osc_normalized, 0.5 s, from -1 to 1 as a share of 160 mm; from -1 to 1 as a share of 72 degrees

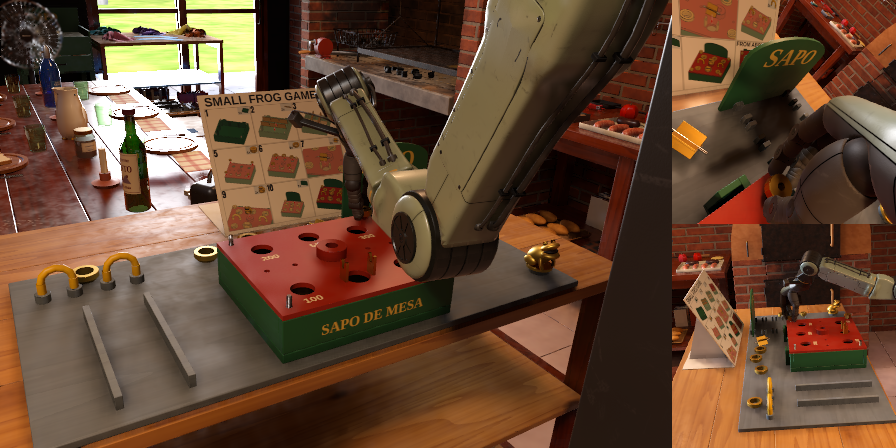R 692 -47 114, 1 1 -100, 65 -76 0, 19, tips 19 36 149, 31 74 150, 8 74 149, -14 52 67. Base. Camera -285 308 522, 88 -27 -39, -28 -96 3

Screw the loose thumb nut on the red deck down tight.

[0.000, 0.003, 0.005, 0.004, -0.001, -0.590, 0.93, 0.000, 0.000, 0.000, 0.000, 0.000, 0.000, 0.000, 0.000, 0.000, 0.000, 0.000, 0.000, 0.000, 0.000, 0.000]
